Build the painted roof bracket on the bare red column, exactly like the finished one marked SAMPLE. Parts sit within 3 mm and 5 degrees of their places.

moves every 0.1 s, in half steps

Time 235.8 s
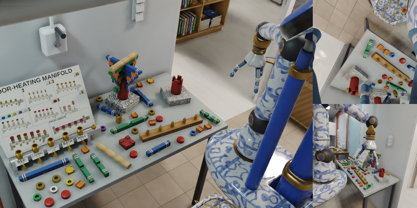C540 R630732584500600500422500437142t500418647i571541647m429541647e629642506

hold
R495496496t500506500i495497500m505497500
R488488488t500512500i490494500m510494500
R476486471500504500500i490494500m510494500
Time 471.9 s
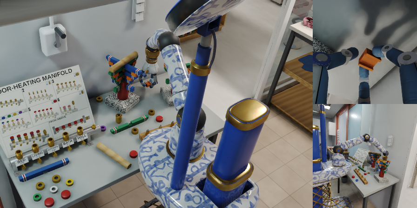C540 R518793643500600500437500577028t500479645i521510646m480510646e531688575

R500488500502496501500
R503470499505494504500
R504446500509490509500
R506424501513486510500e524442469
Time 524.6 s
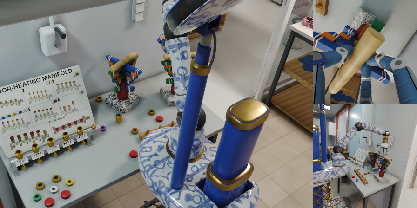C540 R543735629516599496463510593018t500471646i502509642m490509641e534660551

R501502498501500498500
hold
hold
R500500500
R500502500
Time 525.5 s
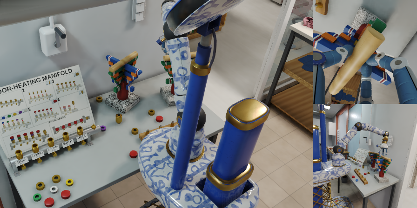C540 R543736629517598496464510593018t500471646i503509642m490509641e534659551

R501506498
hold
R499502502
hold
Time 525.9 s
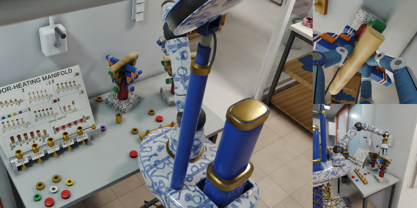C540 R543737629517598496464510593018t500471646i503509642m490509641e534659551

R499504502
hold
hold
R501504498
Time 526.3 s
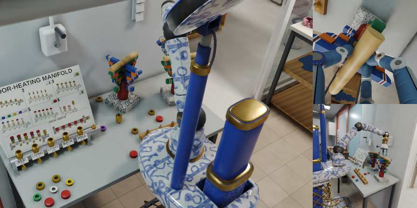C540 R543737629517598496464510593018t500471646i503509642m490509641e533660551

R501506498
hold
R500504500
hold
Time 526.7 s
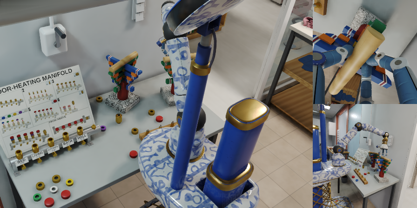C540 R543738629517598496464510593018t500471646i503509642m490509641e533660551

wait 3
R500502500t500510497i495493496m504496498
Rt500499500i499500500m501500500
Ri501500500m499500500
Rt500499500i502501500m499501500
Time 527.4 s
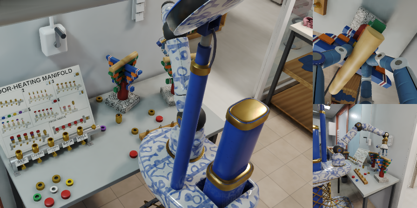C540 R543738629517598497464510593021t500469647i503510643m490510642e533660551

Rt500499500i502501500m498501500
Rt500498500i503501500m498501500
Rt500492499i517506502m487506502
Rt500490500i528510503m484507504
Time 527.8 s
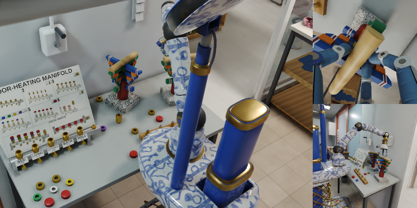C540 R543738629517598497464510593028t500466647i508512643m486511642e533660551

Rt500494500i523507503m484506504
Rt500499500i514504502m490504503
Rt500503500m494502501
Rt500504500i502500501m497501501
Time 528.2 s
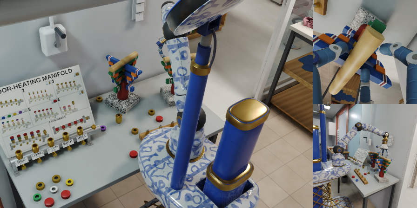C540 R543738629517598497464510593056t500461647i530518646m470518646e533660551

hold
hold
Rm499500500
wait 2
R500480500
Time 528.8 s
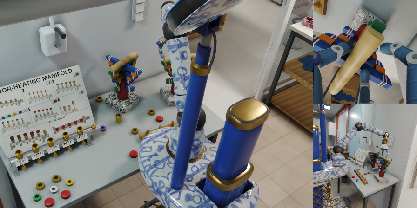C540 R543738629517598496464510593057t500463647i531518647m469518647e533660551

R501458498500498500500
R504438486502494501500
R507432472503488504500t500498500i503501500m498502500
R513442449505478509500t500492500i508504500m493504500
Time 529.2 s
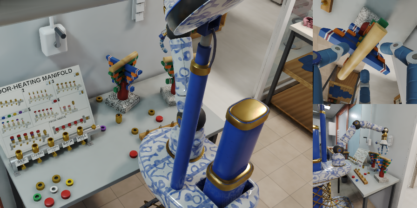C540 R544725625515599500457507590059t500463647i532519647m468519647e536656546

R519462427506468512500t500487500i512507500m488507500
R523482414508460511500t500483500i515509500m485509500
R523498409511458510500t500487500m488507500
R523510409511460510500
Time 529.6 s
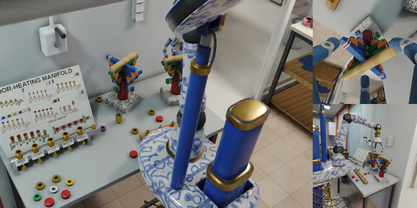C540 R548722607506599510433497574092t500445647i547527647m453527647e548645524

R522518411509464509500
R520524421508470506500
R516526434507476503500
R512522452506484501500
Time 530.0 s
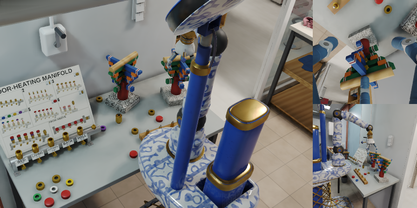C540 R552727592499598518419489558096t500444647i548528647m452528647e560642504

R507514472502490501500
R502508487500496500500
hold
hold
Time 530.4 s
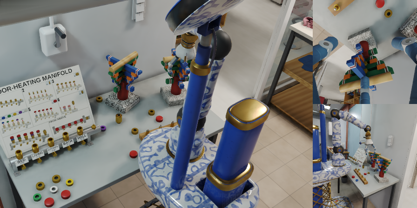C540 R552728589498598519418488556096t500444647i548528647m452528647e563642500

hold
hold
hold
hold
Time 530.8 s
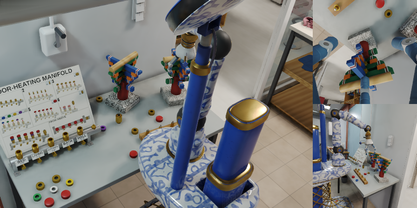C540 R552728589498598518418488556096t500444647i548528647m452528647e562642500

hold
hold
hold
hold
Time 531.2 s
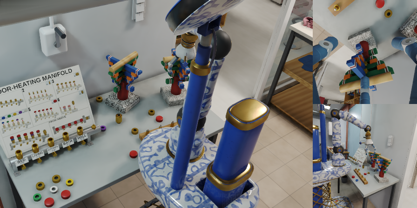C540 R552728589498598518418488556096t500444647i548528647m452528647e562642500

done
